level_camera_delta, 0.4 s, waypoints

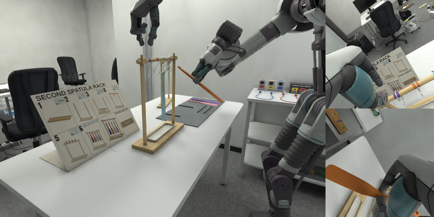R 139 137 791, -47 85 22, -47 -3 -88, 0, tips 24 43 133, 27 71 135, 9 55 79. L -65 -30 762, 0 100 0, 89 0 -46, 7, tips 22 -38 153, 24 -77 155, 8 -54 93. Base. Camera 420, 0 30 95, 100 1 0

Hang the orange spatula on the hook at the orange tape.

R462491466502499504500t501506497i501493496m500500500 L500500500500500500499t500500500i500500500m500499499 B500500500
